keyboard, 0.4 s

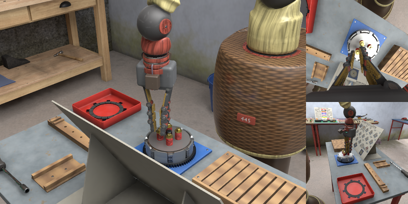R -3 523 814, 0 100 0, 96 -1 -28, 16. Camera 620, -2 49 87, 100 3 0

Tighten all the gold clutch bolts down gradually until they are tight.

> d1 r3
